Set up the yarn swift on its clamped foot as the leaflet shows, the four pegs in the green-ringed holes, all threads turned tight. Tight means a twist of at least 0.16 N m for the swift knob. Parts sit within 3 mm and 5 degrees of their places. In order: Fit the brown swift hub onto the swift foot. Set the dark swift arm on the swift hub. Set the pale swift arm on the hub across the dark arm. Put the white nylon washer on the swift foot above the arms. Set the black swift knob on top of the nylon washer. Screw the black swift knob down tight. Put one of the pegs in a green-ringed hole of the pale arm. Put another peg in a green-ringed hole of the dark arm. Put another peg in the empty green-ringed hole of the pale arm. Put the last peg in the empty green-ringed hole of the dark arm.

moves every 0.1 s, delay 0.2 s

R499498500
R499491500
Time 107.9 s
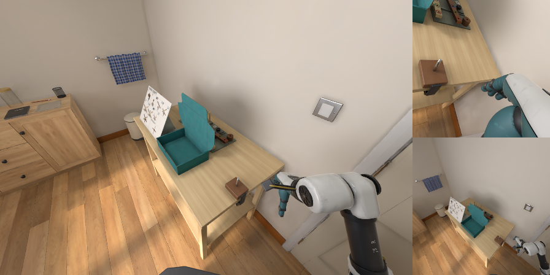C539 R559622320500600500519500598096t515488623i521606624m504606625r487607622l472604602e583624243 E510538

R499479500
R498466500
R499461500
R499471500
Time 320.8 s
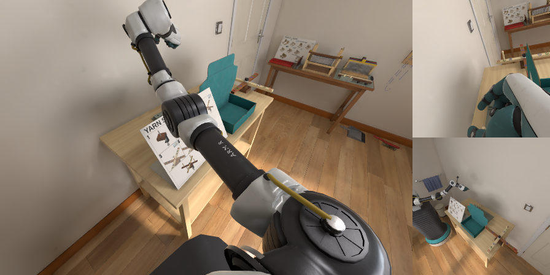C545 R452541436444559558572500569016t515526625i515569625m507544574r490540566l479539559e485558329 E460542

B520517488
B525521485
B530524481
B534527479
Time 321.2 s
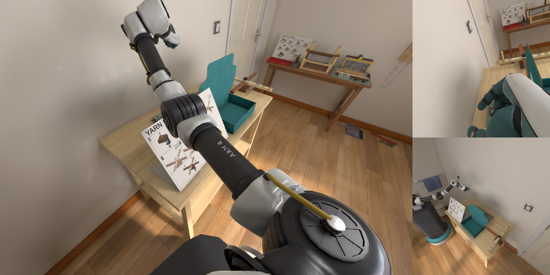C545 R451541436444559558572500570016t515526625i515569625m507544574r490540566l479539559e482558328 E460542

B537530477
B540532475
B543534473
B545536472
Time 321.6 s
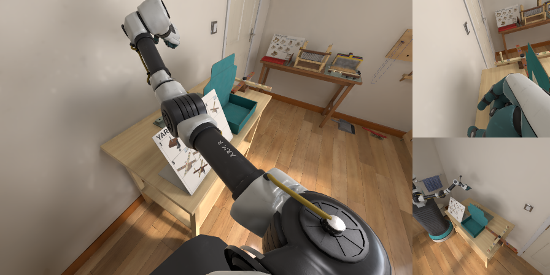C545 R451541436444559558572500569016t515526625i515569625m507544574r490540566l479539559e482558329 E460542

B546537471
B548538470
B547538471
B547538471
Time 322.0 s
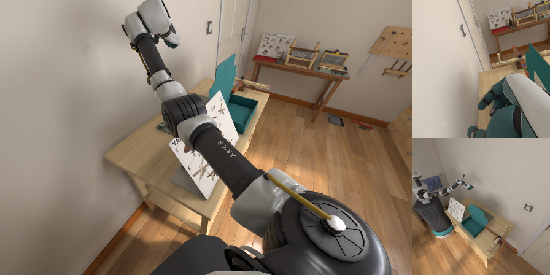C545 R452541436444559558572500569016t515526625i515569625m507544574r490540566l479539559e482558329 E460542

B547537471
B546536472
B543534473
B539531476
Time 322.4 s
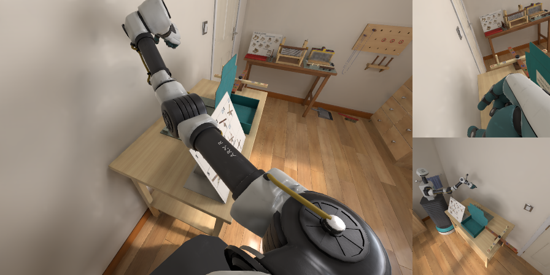C545 R452541436444559558572500569016t515526625i515569625m507544574r490540566l479539559e485558328 E460542

B536529478
B532527479
B527523482
B524519485
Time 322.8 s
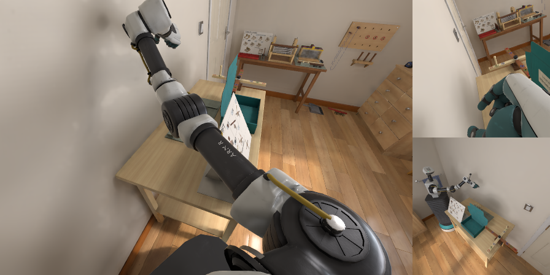C545 R452541436444559558572500569016t515526625i515569625m507544574r490540566l479539559e484558328 E460542

B519515489
B513511492
B508507495
hold
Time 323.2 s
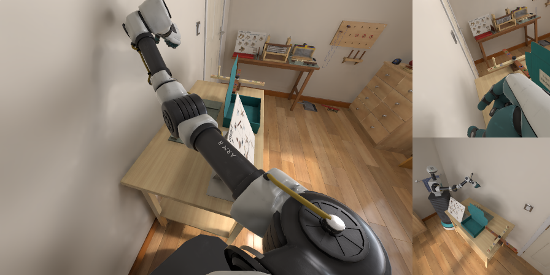C545 R452541436444560558572500569016t515526625i515569625m507544574r490540566l479539559e486558328 E460542

hold
hold
hold
hold
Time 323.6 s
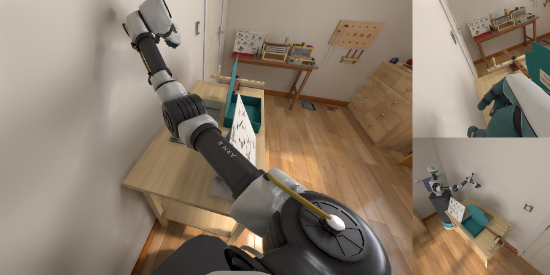C545 R452541436444559558572500569016t515526625i515569625m507544574r490540566l479539559e485558328 E460542

R497513492
R497528484
R497543478
R499547475
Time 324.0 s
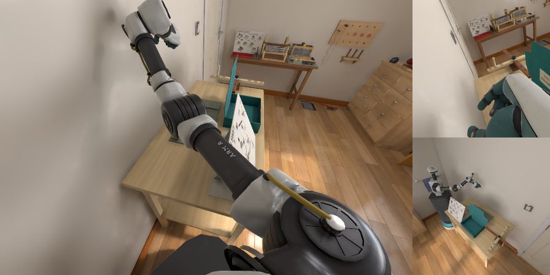C545 R451545434444559558572500570016t515526625i515569625m507544574r490540566l479539559e485565327 E460542

R502552474
R504552473
R508552474501501501500
R511552475
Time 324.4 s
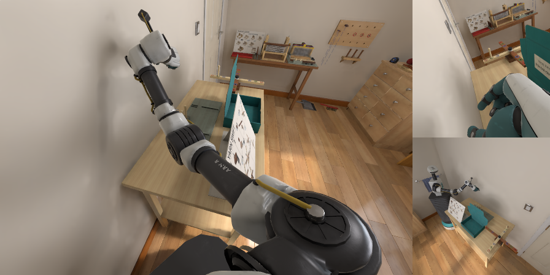C545 R451565425444559558572500569016t515526625i515569625m507544574r490540566l479539559e487589320 E460542

R514552478
R515552479
R517551481
R518553483
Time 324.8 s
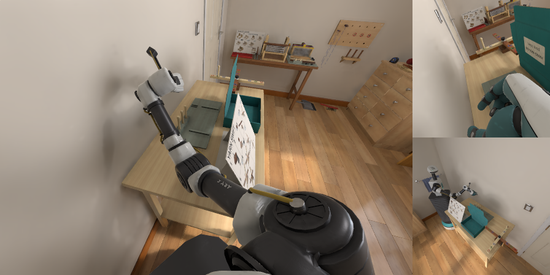C545 R456586416444558559573500569016t515526625i515569625m507544574r490540566l479539559e494608310 E460542

R520552486
R521553488
R521552490
R520552491
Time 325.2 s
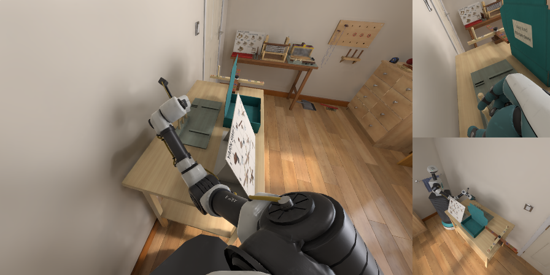C545 R464608410444558559573500569016t515526625i515569625m507544574r490540566l479539559e506621301 E460542

R519547493
R515537495501500501500
R509521497
R504508498500500500500
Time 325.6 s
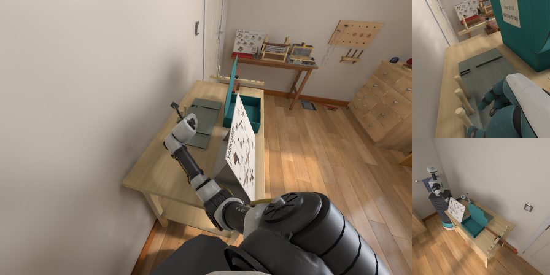C545 R471629407444558559573500569016t515526625i515569625m507544574r490540566l479539559e517628294 E460542

hold
hold
hold
hold
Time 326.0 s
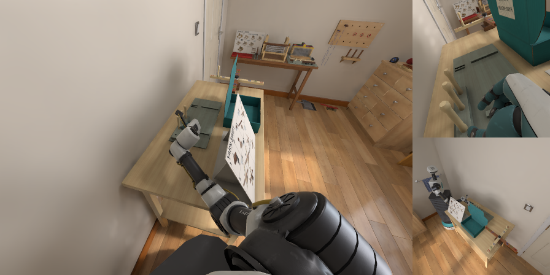C545 R473633407444558559573500569016t515526625i515569625m507544574r490540566l479539559e518628293 E460542

hold
R499497499
hold
hold
R500498499
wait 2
R494504506
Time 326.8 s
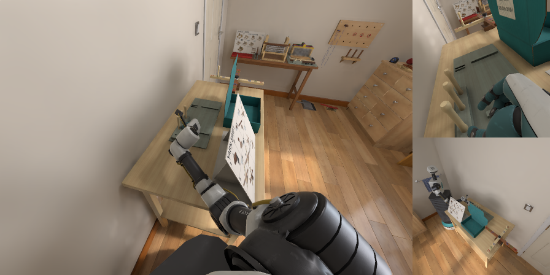C545 R473633407444558559573500569016t515526625i515569625m507544574r490540566l479539559e518628293 E460542

R487510512
R482513517
R481512518
R485507515
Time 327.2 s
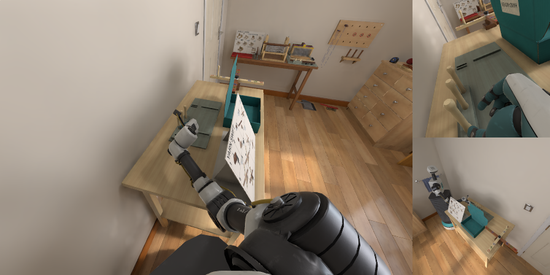C545 R468636412444558559572500569016t515526625i515569625m507544574r490540566l479539559e514626296 E460542

R490503510
R495499504
hold
hold
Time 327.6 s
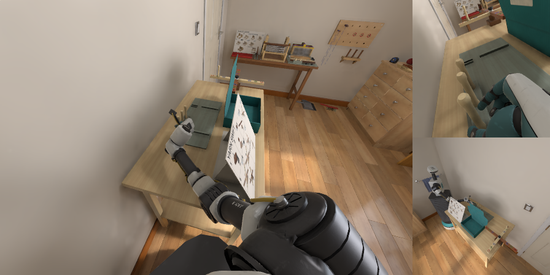C545 R464639417444558559573500569016t515526625i515569625m507544574r490540566l479539559e509622300 E460542

R500498499t499507500i500494500
Rt500503500i501496500
Rt500507498i501494498m500500499r500500499l500500499
Rt500505500i500495500m499500500r500500501l500500501
Rt500503500i500498500l500500501
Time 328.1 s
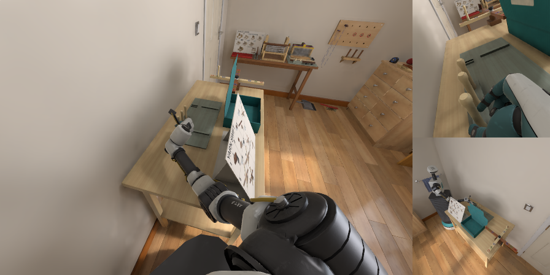C545 R464639417444558559573500569010t515530625i516565625m507544574r490540566l479539559e509622300 E460542

Rt500502501i500499501r500500501
Rt500503500i500496500
hold
Rt500503499i500498499r500500499l501500499
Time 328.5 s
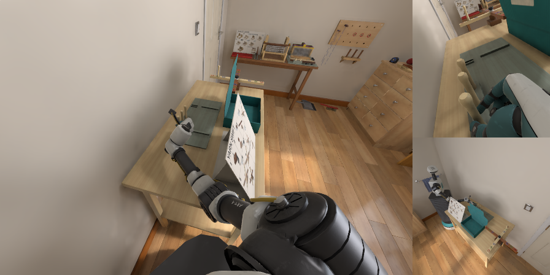C545 R464639417444558559573500569004t515534625i516561625m506544574r490540567l478539560e509622300 E460542

Rt501509497i501493497m500500498r500500498l501501498
Rt501514495i502488495m500500497r500500497l501500497
Rt501514495r500500497l501500497
Ri502488496m500500497r500500497
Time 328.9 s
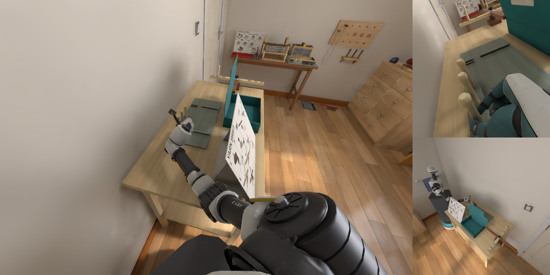C545 R464639417444558559573500569001t515536624i516560625m506544573r490540565l479539559e509622300 E460542

Rm500500497r500500497l500500497
Rm500500497r500500497
Ri502487496m500500497r500500497l500500498
Rm500500497r500501497l500501498
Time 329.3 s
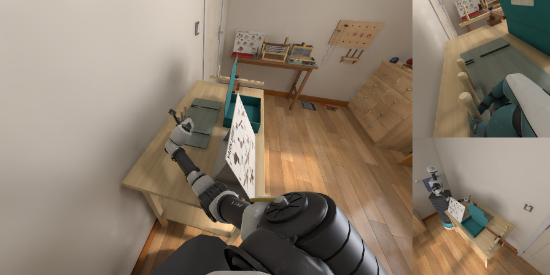C545 R464639417444558559573500569001t515537624i516560625m506544570r490540561l479539555e509622300 E460542

hold
R500494499m500500497r500501498l500501498
R500486499
R498473500500502500500m500500497r499501498l500501499
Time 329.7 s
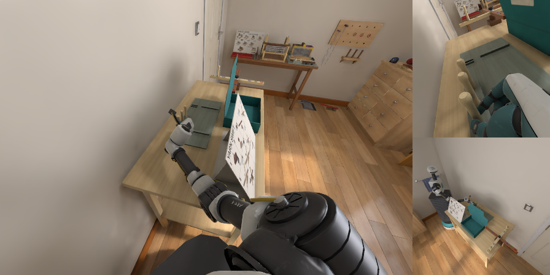C545 R464639417444558559573500569001t515536624i516559625m506545566r490541558l479540553e509622300 E460542

R496459500500505500500
R494449502500507500500
R493445503500508500500r500502499
R493443505500508500500
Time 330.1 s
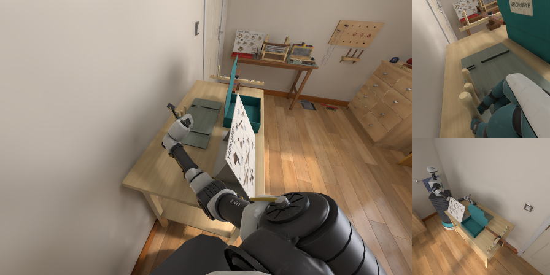C545 R463627417446558561575500566001t515536624i516560625m506545563r490542556l478541551e505619303 E460542

R493442505500507500500
R494441506501506500500
R495442507500505500500
R496443508500504500500
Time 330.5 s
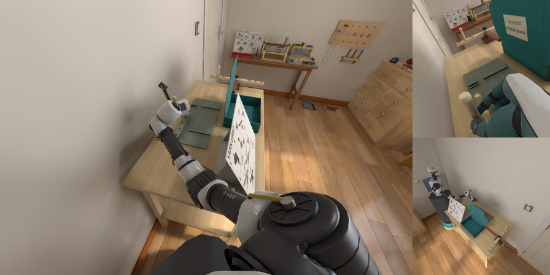C545 R461605420453558567582501558001t515536624i516560625m506545563r490543556l478541551e496609309 E460542

R497442509500504500500
R499442509500504500500
R500442510500503500500
R502442511501503500500
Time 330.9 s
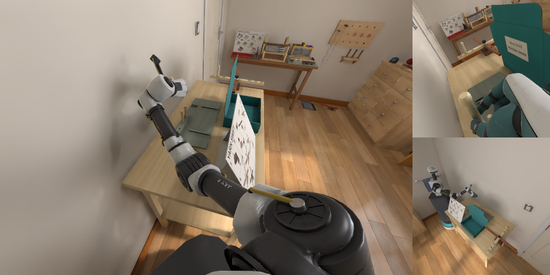C545 R460582424457558569585501552001t515536624i516560625m506545563r490543556l478541551e489595317 E460542

R503442512501503500500
R505443512500503500500
R507444513500502500500
R507447513500502500500
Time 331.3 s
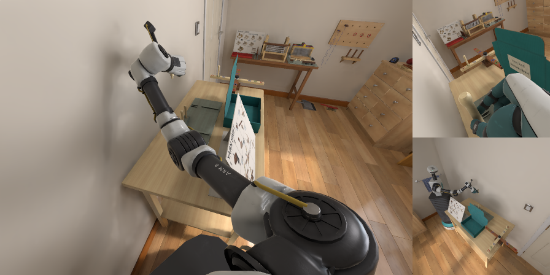C545 R461560429460557571587500549001t515536624i516560625m506545563r490543556l478541551e485577324 E460542

R507454511500502500500
R505467507
R503483502501501500500
hold
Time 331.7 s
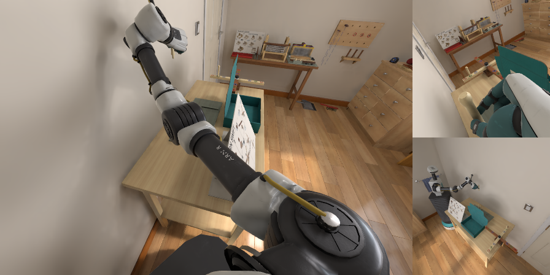C545 R463541435462558572589501546001t515536624i516560625m506545563r490543556l478541551e484558328 E460542

hold
hold
hold
hold
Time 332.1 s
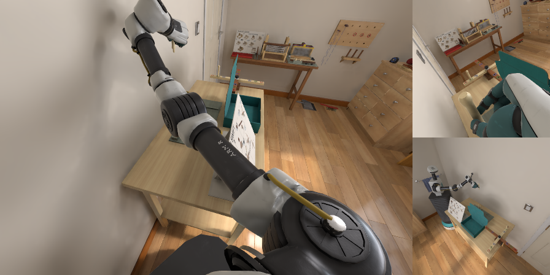C545 R464539436462557573589500546001t515536624i516560625m506545563r490543556l478541551e485557328 E460542

R500498497
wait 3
B499499500
B497497502
B493493504
B489489506
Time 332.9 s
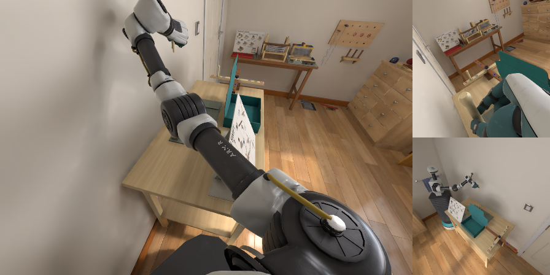C545 R464539435462557573589500546001t515536624i516560625m506545563r490543556l478541551e485558328 E460542

B485486507
R503498497500500500500 B481483509
B477479511
B475476513
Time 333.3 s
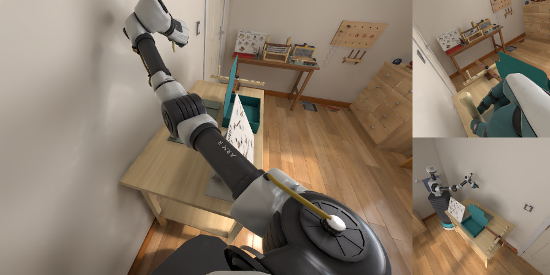C545 R465539435462557573589500546001t515536624i516560625m506545563r490543556l478541551e487558327 E460542

B472473515
R500498499 B470471516
B467468517
B465466518
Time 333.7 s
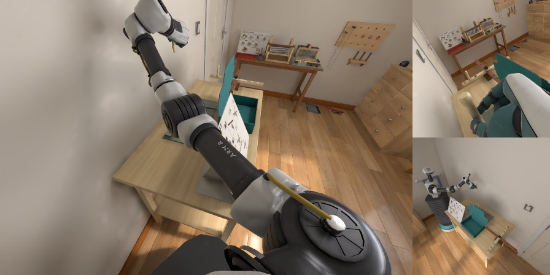C545 R464539435462558573589500546001t515536624i516560625m506545563r490543556l478541551e487558328 E460542

B464465518
B462464519
B462463519
B461462520
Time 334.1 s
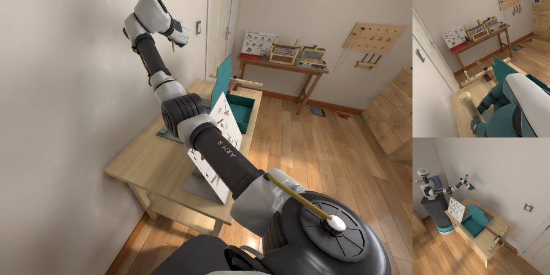C545 R464539435462558573589500546001t515536624i516560625m506545563r490543556l478541551e487558327 E460542

B462463520
B461462520
B462463520
B463464519
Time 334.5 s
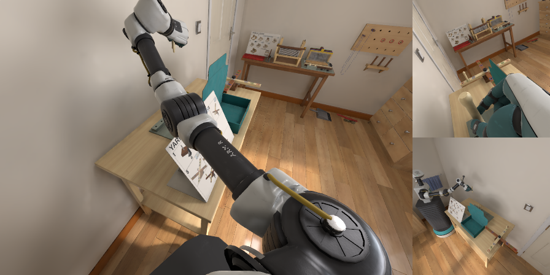C545 R464539436462558573589500546001t515536624i516560625m506545563r490543556l478541551e487557327 E460542

B465466518
B466468517
Rt501512496i502486495l500501500 B469470516
B471472515
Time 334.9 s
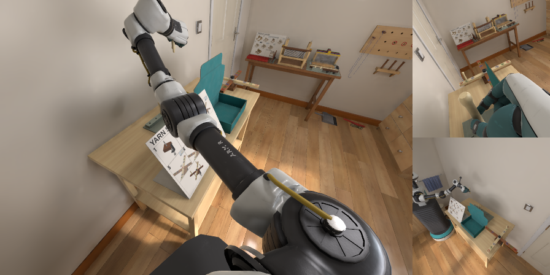C545 R464539436462558573589500546001t515536624i516560625m506545563r490543556l478541551e486557327 E460542

B474475514
B477478512
B480481510
B484485508
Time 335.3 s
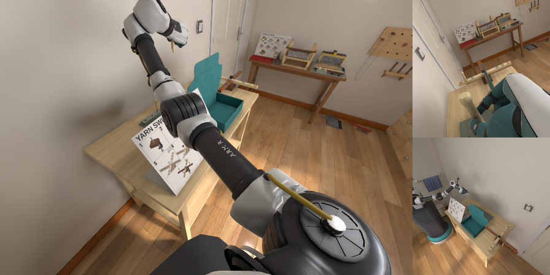C545 R463539436462558573589500546001t515536624i516559625m506545563r490543556l478542551e485557328 E460542

B487488507
B491491505
B495495502
B498497501
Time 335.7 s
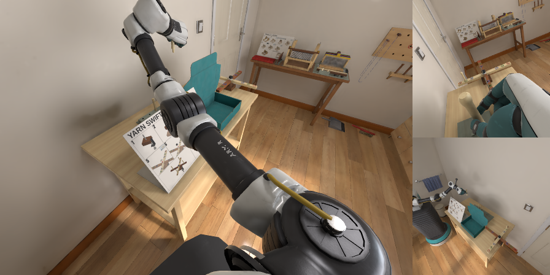C545 R463539435462558573589500546001t515536624i516559625m506545563r490543556l478542551e484557328 E460542

B501494501
B503487501
B504479501
B505471502
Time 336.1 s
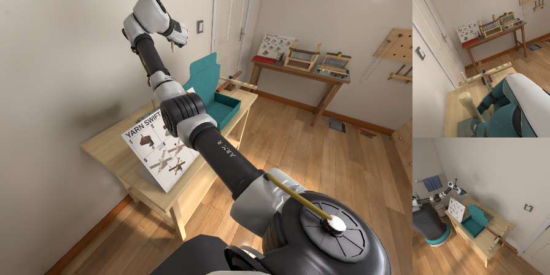C545 R464538436462557573589500546001t515536624i516559625m506545563r490543556l478542551e486557330 E460542

B506464503
B508458503
B509452503
B510447504
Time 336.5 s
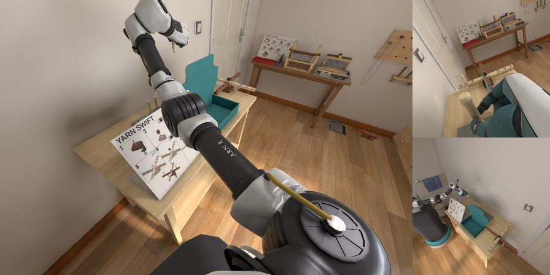C545 R464539436462558573589500546001t515536624i516559625m506545563r490543556l478542551e487558331 E460542

B511443505
B511440504
B511437504
B512435505
